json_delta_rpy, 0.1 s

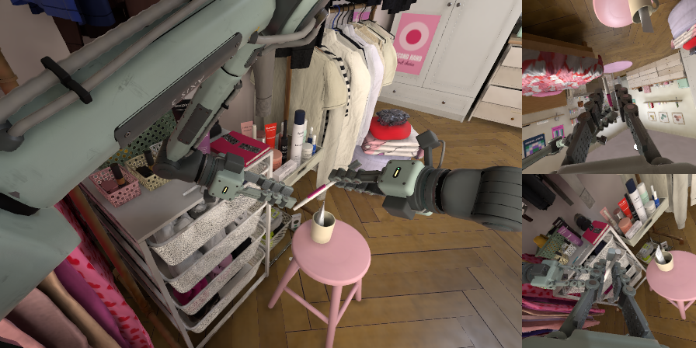R 570 64 831, 43 77 -47, 33 -62 -71, 12. L 528 167 780, 45 -77 -44, 86 51 -1, 24. Head 26 38. Camera 146 38 1152, 71 35 -62, 44 -90 0

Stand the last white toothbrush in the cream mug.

{"right": {"position": {"x": 4.8, "y": -1.0, "z": -3.9}, "rotation": {"roll": -1.3, "pitch": -0.7, "yaw": 0.0}, "grip": 0.06}, "left": {"position": {"x": -0.8, "y": 13.1, "z": -1.2}, "rotation": {"roll": 2.4, "pitch": 1.5, "yaw": 3.2}}}
